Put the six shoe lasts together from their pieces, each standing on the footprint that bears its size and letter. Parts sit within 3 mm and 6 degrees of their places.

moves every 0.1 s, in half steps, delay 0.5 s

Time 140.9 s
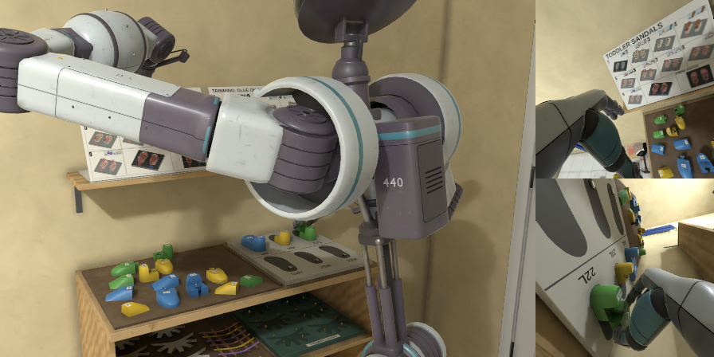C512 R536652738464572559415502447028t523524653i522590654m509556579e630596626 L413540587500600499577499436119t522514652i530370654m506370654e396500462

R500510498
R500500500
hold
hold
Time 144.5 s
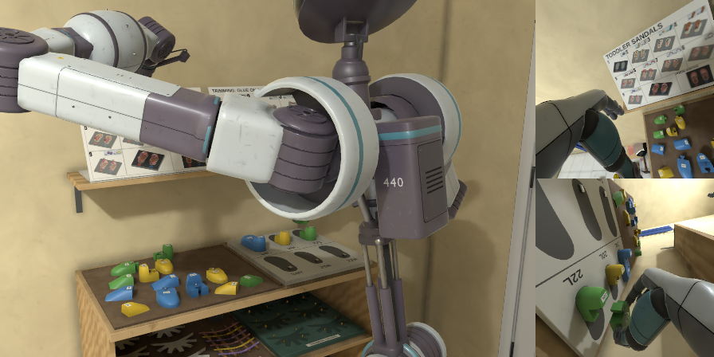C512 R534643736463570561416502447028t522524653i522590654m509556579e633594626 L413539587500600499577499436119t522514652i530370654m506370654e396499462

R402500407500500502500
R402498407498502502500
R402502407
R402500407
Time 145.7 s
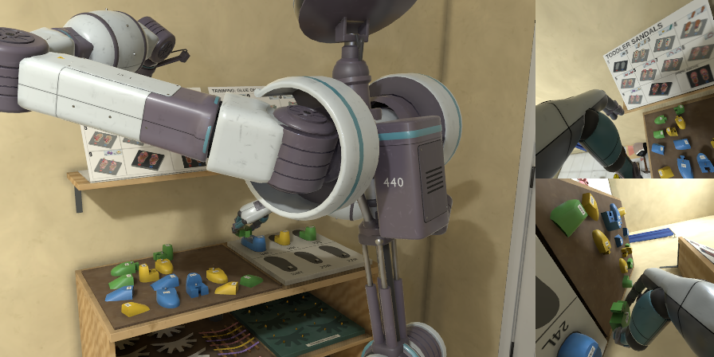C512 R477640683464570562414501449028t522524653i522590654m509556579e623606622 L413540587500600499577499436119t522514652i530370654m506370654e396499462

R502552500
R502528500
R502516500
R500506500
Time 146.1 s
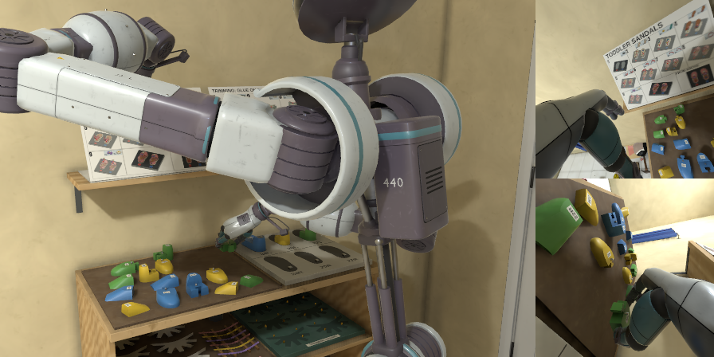C512 R466652673465570562413501450028t522524653i522590654m509556579e612617616 L413540587500600499577499436119t522514652i530370654m506370654e396499462

hold
hold
R500504500
Rt502519496i502481496
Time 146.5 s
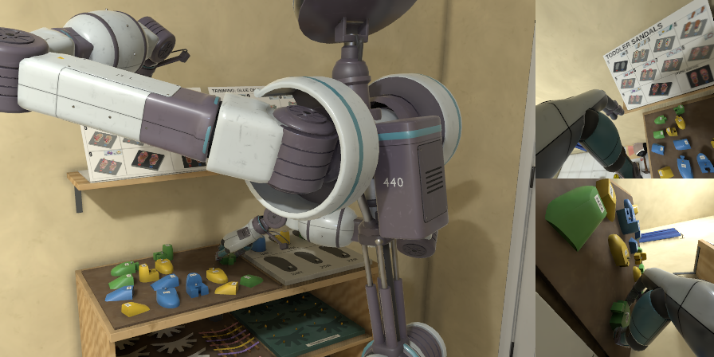C512 R466661673464569563413500450028t522524653i522590654m509556579e612620613 L413539587500600499577499436119t522514652i530370654m506370654e396499462

R500506500t501506499i501494499
Rt500499500i501500500
Ri500501500
Rt501500500
R500500500t501500500i500501500
R500494500t501498500i500502500
R500476500t501494500i500507500m500499504
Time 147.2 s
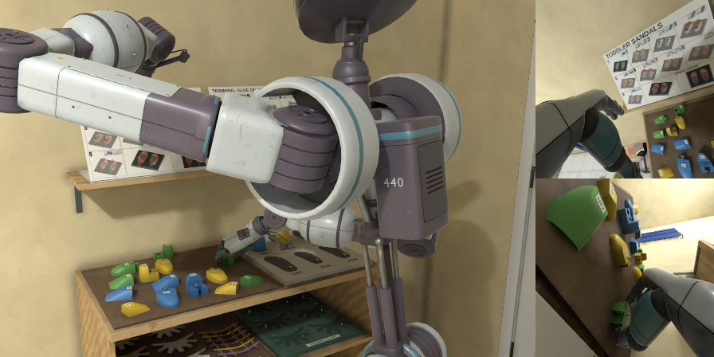C512 R466662673464569563413500450029t521524653i522590654m509556579e612620613 L413540587500600499577499436119t522514652i530370654m506370654e396500462

R500456500t500490500i500510500m500498508
R500436502498500498500t500489500i500511500m500498509
R500432502495500497500t500490500i500510500m500499509e498482521
R501452504493500495500t500490500i500510500e494484520
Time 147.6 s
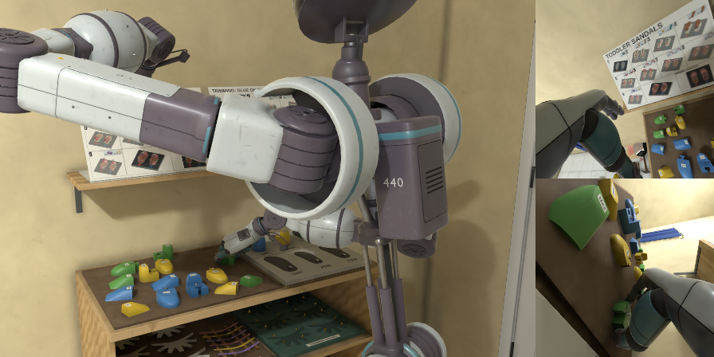C512 R466662673464569562413500450032t521522653i522593654m509556579e612620613 L413540587500600499577499436119t522514652i530370654m506370654e396500462

R502484502491498496500t500492500i500508500m499501504e493490514
R502500502493498497500e496494509
R500500502
Rm500500501
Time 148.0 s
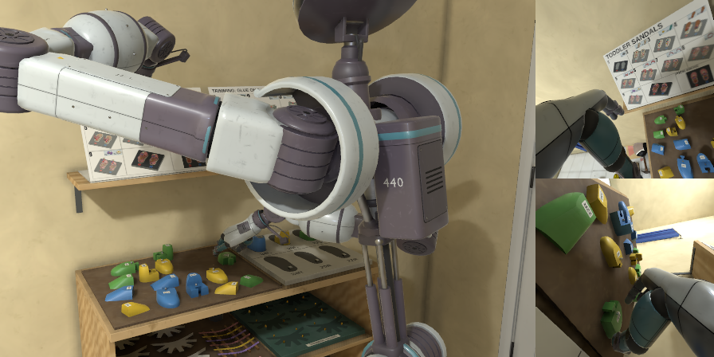C512 R466654673464570562413500450045t522513653i522603655m509554586e612618615 L413539587500600499577499436119t522514652i530370654m506370654e396499462

hold
R500502500t500504500i500498500
R500516500t500507500i500494500
R500534500498500498500t500510500i500491500
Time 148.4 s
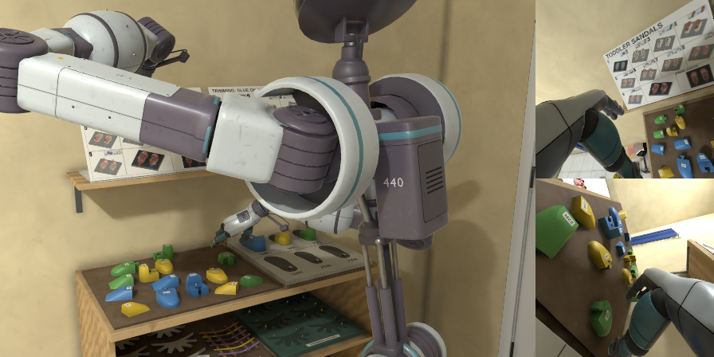C512 R467648673466574558414500449061t522503653i522613655m508554592e611615618 L413540587500600499577499436119t522514652i530370654m506370654e396500462

R500550500t500511500i500490500
R498554502498498498500t500511500i500490500
R500548500t500511500i500489500
R500534502t500510500i500489500
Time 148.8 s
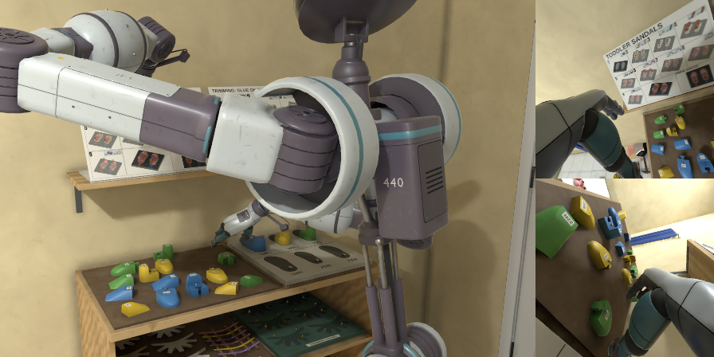C512 R467648673466574558414500449061t522503653i522613655m508554593e611615619 L413539587500600499577499436119t522514652i530370654m506370654e396499462

R500518500t500509500i501489500
Rt500508500i500499500
Rt500503499i500495499m500500499
Rt501512498i502485497m500500496
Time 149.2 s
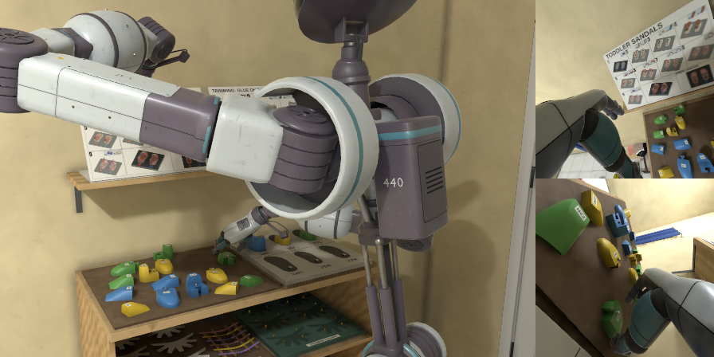C512 R467657673466575557414500449042t522515653i522601655m508554593e611617617 L413540587500600499577499436119t522514652i530370654m506370654e396500462

Rt502519496i503475495
Rt502521496m500500496
R500498500t503525495i504475495m500500496
R500480500m500500496
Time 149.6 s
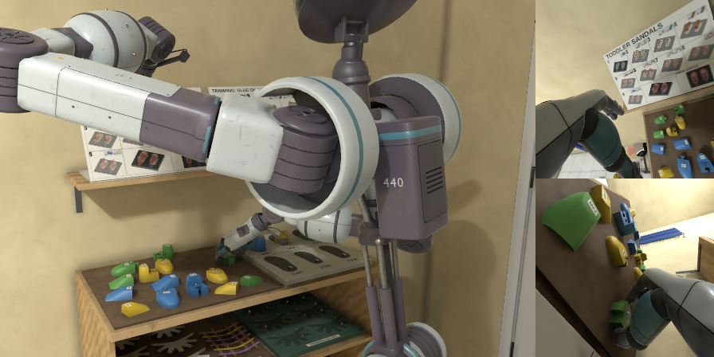C512 R467662673466575557414500448029t521524653i522593655m508554593e610618617 L413539587500600499577499436119t522514652i530370654m506370654e396499462

R500458500m500500496
R505434505i503476494m500500496
R512426510e512478518
R532434528m500500496
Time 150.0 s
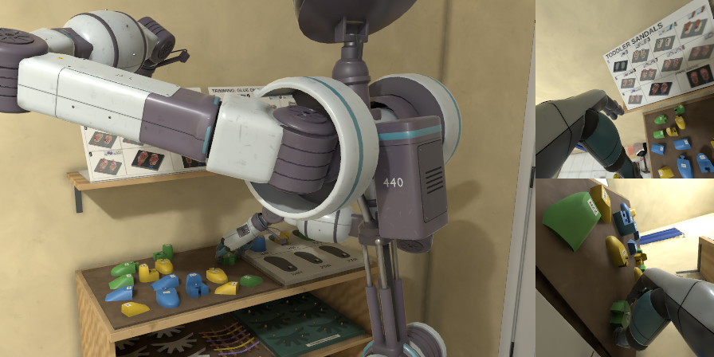C512 R467662673466575557414500448028t521524653i522590654m508554589e610618617 L413540587500600499577499436119t522514652i530370654m506370654e396500462

R552452547
R575474571
R588488582m500501498
R593498590e555454511
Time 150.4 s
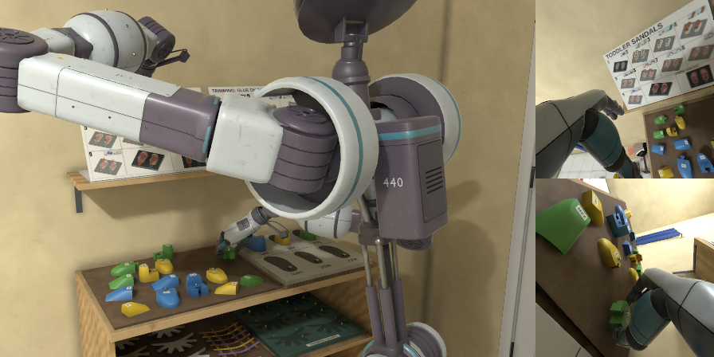C512 R467654674466575557414500448028t522524653i523590655m508555584e611615619 L413539587500600499577499436119t522514652i530370654m506370654e396499462

R593498590e548462507
R593500588
R593500588
R593500588500500500500
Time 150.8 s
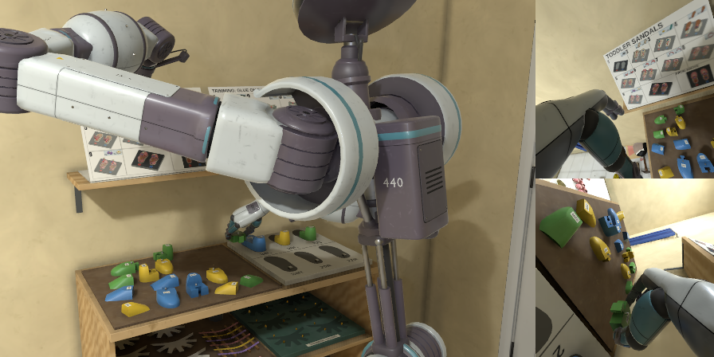C512 R477644682466575557414500449028t522524653i522590655m508555580e619607623 L413540587500600499577499436119t522514652i530370654m506370654e396500462

R593502588
R593500588
R593500588
R592502586502500500500
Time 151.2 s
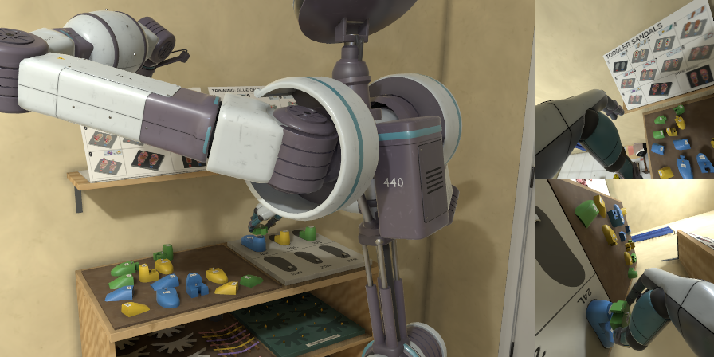C512 R496643701466575556414500448028t522524653i522590655m508556578e629598625 L413540587500600499577499436119t522514652i530370654m506370654e396500462

R587506580
R570512566500500498500
R551520549
R526528527
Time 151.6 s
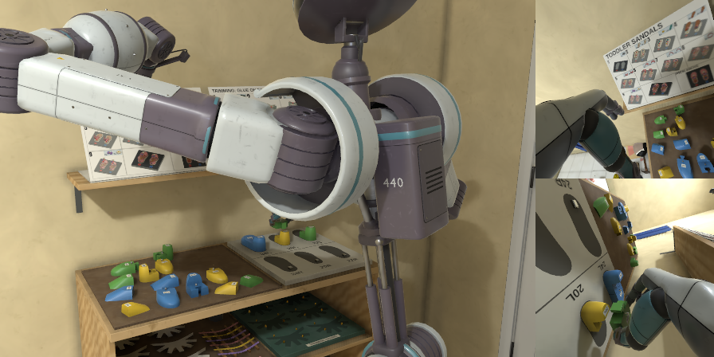C512 R515643719465575556415499448028t522524653i522590655m508556578e633594626 L413539587500600499577499436119t522514652i530370654m506370654e396500462

R508532511
R500524500
R500512500
R500504500
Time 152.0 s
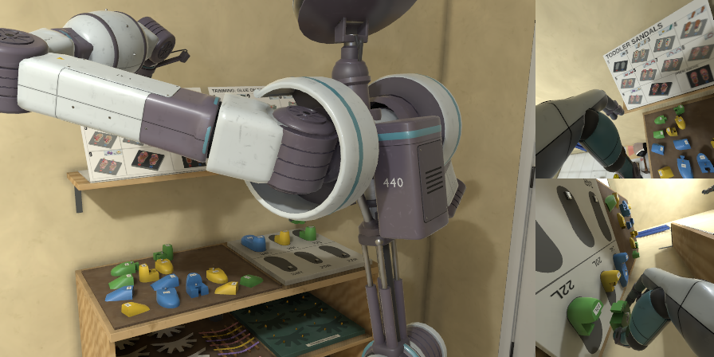C512 R533644735464575556415499447028t522524653i522590655m508556578e632594628 L413539587500600499577499436119t522514652i530370654m506370654e396500462

R500504500
hold
hold
hold
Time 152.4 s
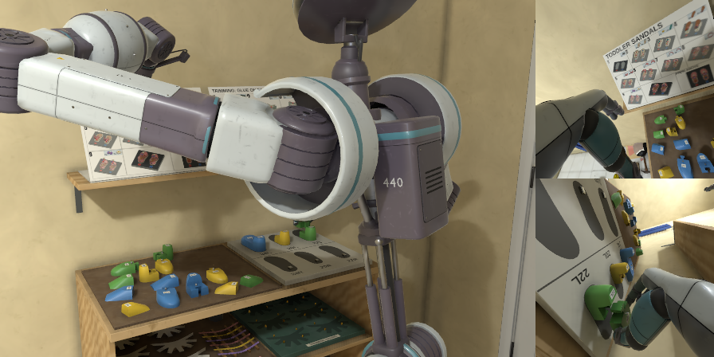C512 R536650738465575555415499447028t522524653i522590655m508556578e628595628 L413540587500600499577499436119t522514652i530370654m506370654e396500462

hold
R500500498
R497502496502500500500
R497504496e506496499
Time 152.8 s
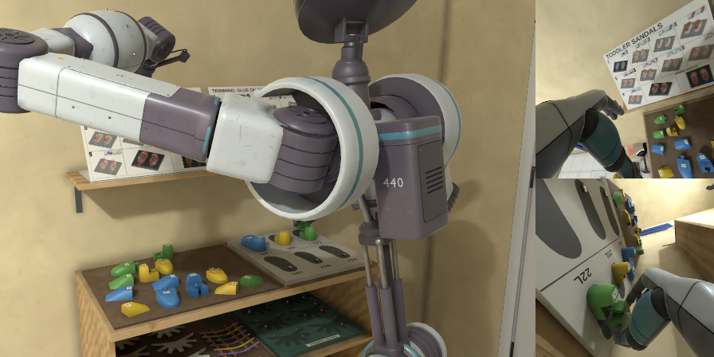C512 R536651739465575556415500447028t522524653i522590655m508556578e628596628 L413539587500600499577499436119t522514652i530370654m506370654e396500462

R497506496
R500506500
R500508500
R500506500
R500504500
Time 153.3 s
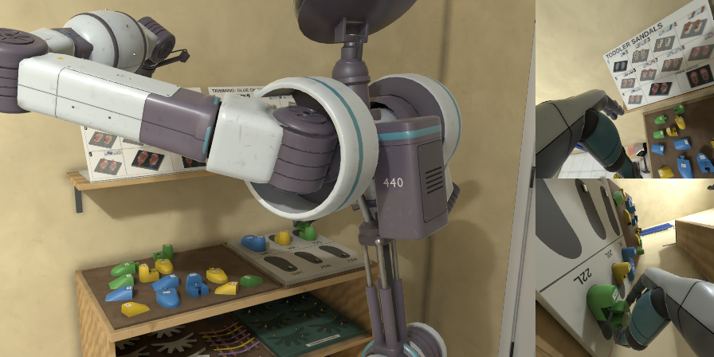C512 R536651738465575556415500447028t522524653i522590655m508556578e628596628 L413539587500600499577499436119t522514652i530370654m506370654e396500462

R502506500
R500510500
R500500500
hold
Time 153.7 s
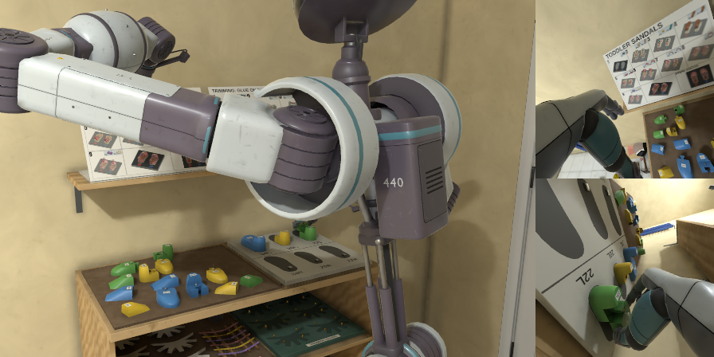C512 R536653738465575556415500447028t522524653i522590655m508556578e628596628 L413540587500600499577499436119t522514652i530370654m506370654e396500462

hold
hold
hold
hold
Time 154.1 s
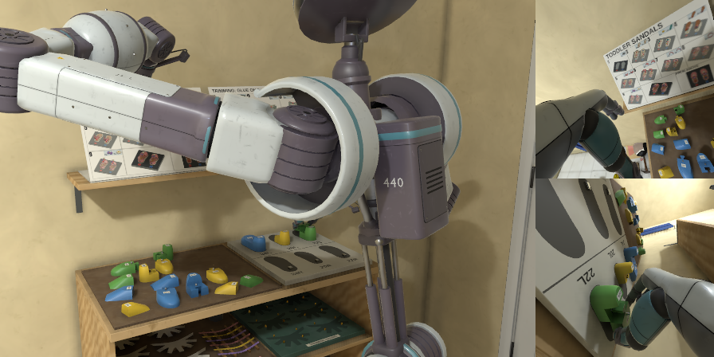C512 R536653738465575556415500447028t521524653i522590655m508556578e628596628 L413539587500600499577499436119t522514652i530370654m506370654e396499462

hold
R500500500504500501500
R500498500509500504500
R502498500509500504500
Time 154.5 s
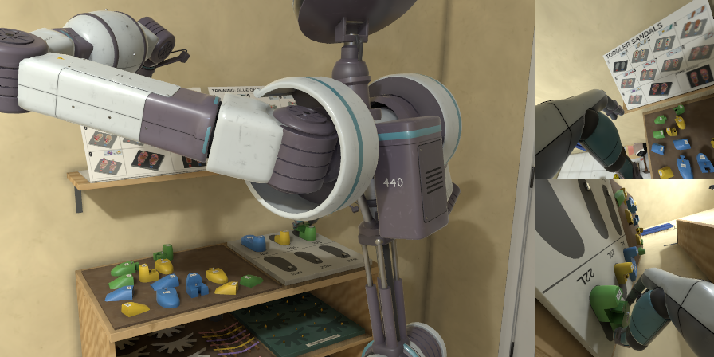C512 R536653738465575556415500447028t522524653i522590655m508556578e628596628 L413540587500600499577499436119t522514652i530370654m506370654e396500462

hold
R500500500
R498504500
R500506500
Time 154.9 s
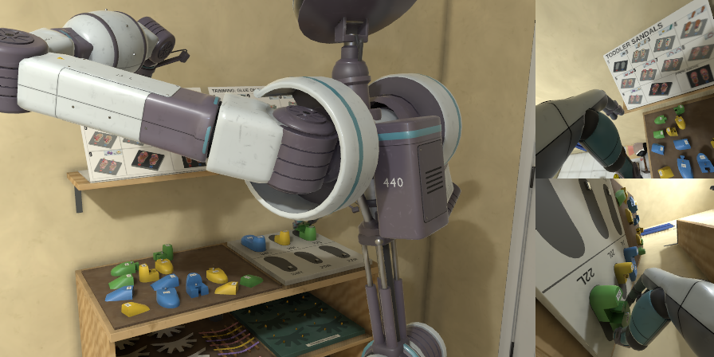C512 R536653738465574558415501447028t522524653i522590655m508556578e628596627 L413540587500600499577499436119t522514652i530370654m506370654e396500462

R500506500
R500500500
hold
hold
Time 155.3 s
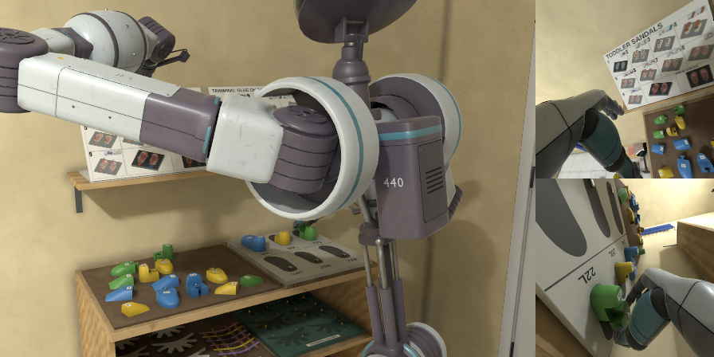C512 R536653738464571560415501447028t522524653i522590655m508556578e630598626 L413539587500600499577499436119t522514652i530370654m506370654e396500462

hold
hold
hold
hold
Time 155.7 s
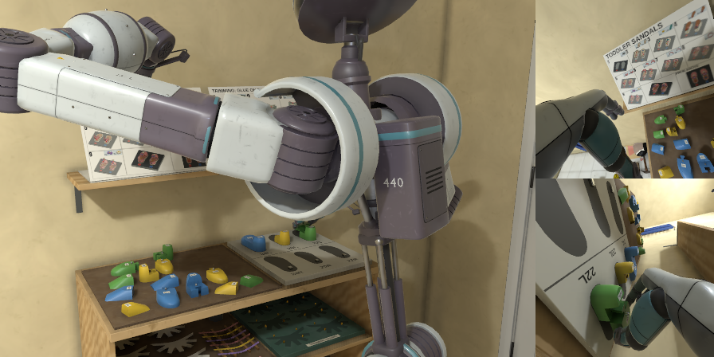C512 R536653738464572560415501447028t522524653i522590655m508556578e629598626 L413540587500600499577499436119t522514652i530370654m506370654e396500462

R500500500
R500498502502502502500
hold
R500500500502500502500
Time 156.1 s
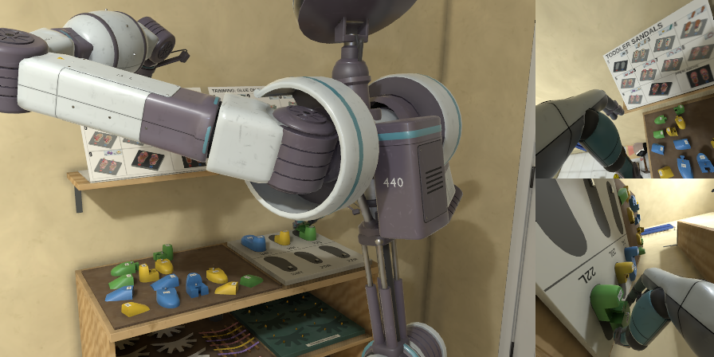C512 R536653738464572560415501447028t522524653i522590655m508556578e629598626 L413540587500600499577499436119t522514652i530370654m506370654e396500462

hold
R500504500
R500506500
R500508500
R500508500
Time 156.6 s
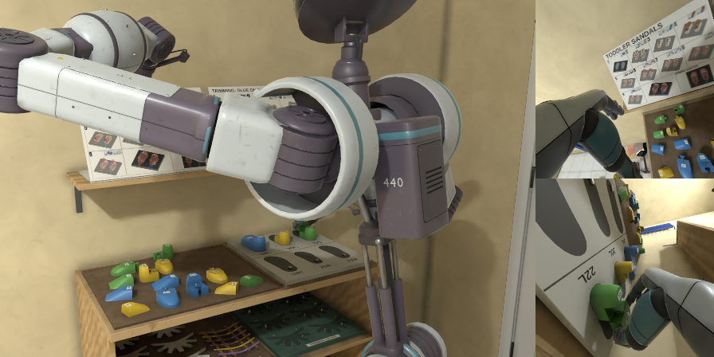C512 R536653738464571561414501448028t522524653i522590655m508556578e630598625 L413540587500600499577499436119t522514652i530370654m506370654e396500462

R500510500
R500510498
R502512498500502500500
R502512500
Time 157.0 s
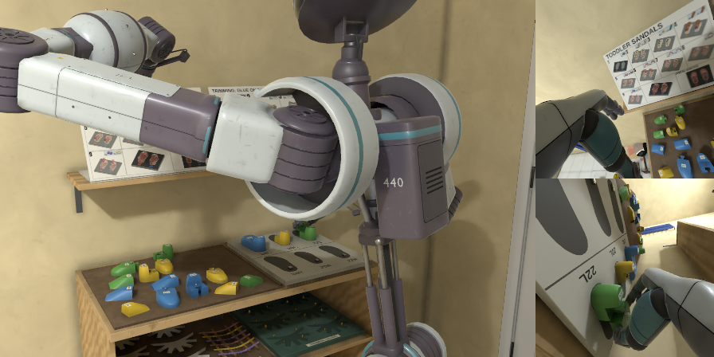C512 R536653738463570561415501448028t522524653i522590655m508556578e629599625 L413539587500600499577499436119t522514652i530370654m506370654e396499462

R502512500
R500512500
R500510500
R502510500502502500500
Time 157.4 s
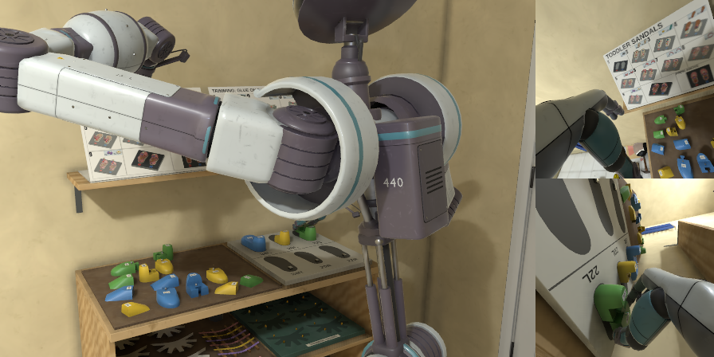C512 R536655738463570561415501448028t522524653i522590655m508556578e629599625 L413539587500600499577499436119t522514652i530370654m506370654e396500462

R502510500
R502508500
R500500500
hold
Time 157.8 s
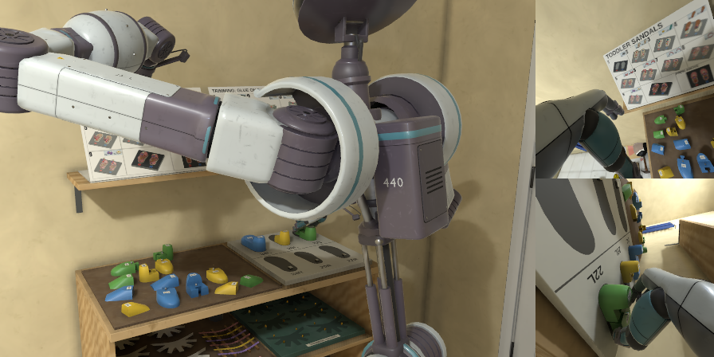C512 R536658738464570561414500449028t522524653i522590655m508556578e628601624 L413539587500600499577499436119t522514652i530370654m506370654e396500462

R500500500
hold
hold
hold
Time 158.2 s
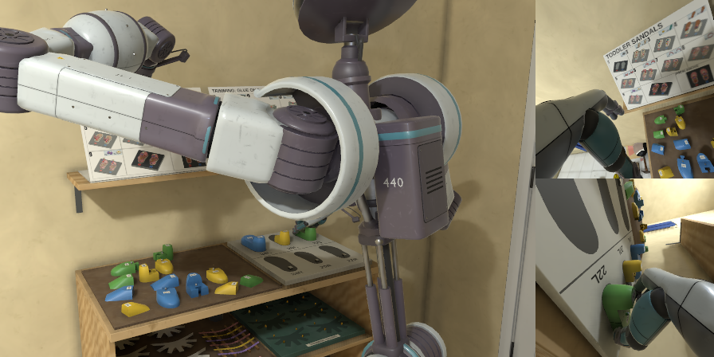C512 R536659738464570562414501450028t522524653i522590655m508556578e628601624 L413539587500600499577499436119t522514652i530370654m506370654e396499462

Rt502521496i503481496
R500502500t501508499i501493499
Rt500499500i500501500
hold
R500500500t500499500
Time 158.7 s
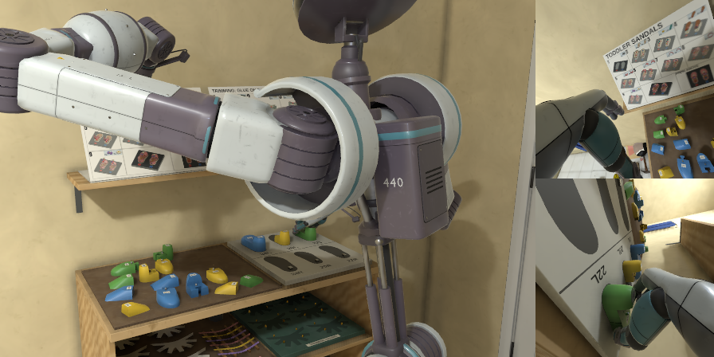C512 R536659738465570562414501450028t522524653i522590655m508556578e628601624 L413539587500600499577499436119t522514652i530370654m506370654e396500462

R500494500i500501500
R500478500t501498500i500502500
R502458498498500500500t500494500i499507500m500499504
R509440486496504499500t500491500i500509500m500498508
R514438469493508497500t499490500i500510500m500499510
R509450451491512496500t499491500i500509500m500500508
R494468438487516494500t500495500m500501506
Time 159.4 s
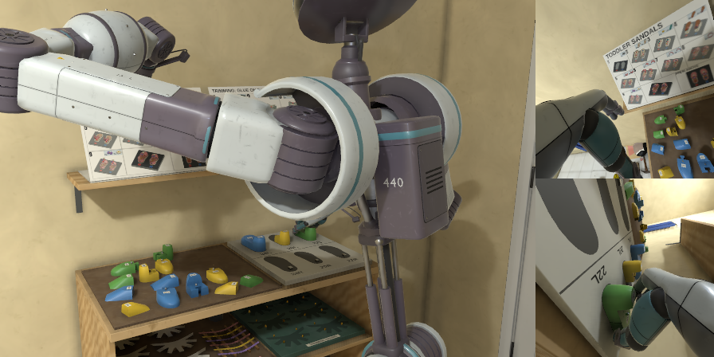C512 R536659738465570562414501449032t522521653i522592655m508556578e628601624 L413540587500600499577499436119t522514652i530370654m506370654e396500462

R459482429482522493500e542452504
R426490423478528494500m500500502e518454517
R401494422478530494500m500500501e489476525
R393494421476528494500m500500501e464506522
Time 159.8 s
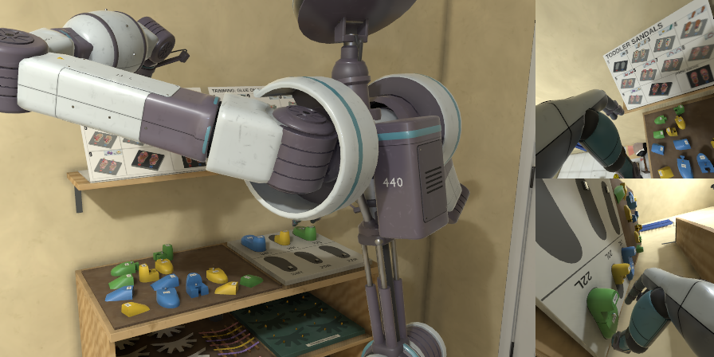C512 R538648735467572561412501452044t522513653i521601655m508554586e636596623 L413540587500600499577499436119t522514652i530370654m506370654e396500462

R392500420475528497500e446536515
R391494422475530499500e433554509
R393498421475530499500e421564503
R391496424478530500500e412568499
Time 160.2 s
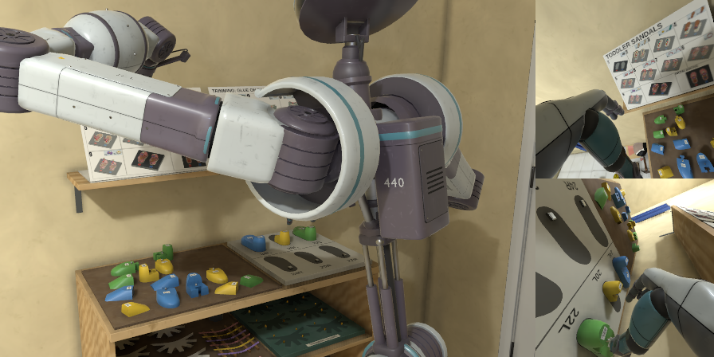C512 R531644721481580557406501467052t522508653i521607655m508554592e644586624 L414539587500600499577499436119t522514652i530370654m506370654e396500462

R391494426478530502500e405566494
R393500423476530503500e400566489
R395500423476530503500e397562486
R395496423476530505500e396558482
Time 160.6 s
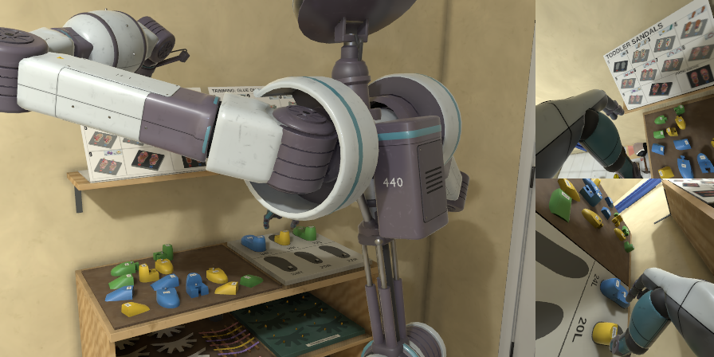C512 R513643707493588548401500484052t522508653i521607655m508554593e634592627 L413539587500600499577499436119t522514652i530370654m506370654e396499462

R395500423478530504500
R395500425479530506500
R395498425479530508500
R395498425480530510500
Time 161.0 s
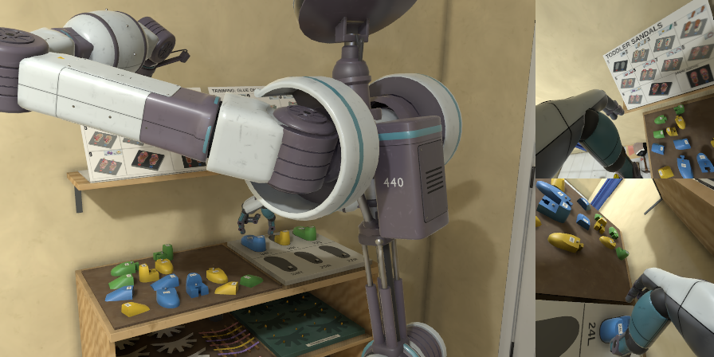C512 R488643688502595531400499509052t522508653i521607655m508554593e615605626 L413540587500600499577499436119t522514652i530370654m506370654e396499462

R397500423480530510500
R397500423480530512500
R397498423482530514500
R397500423482530514500
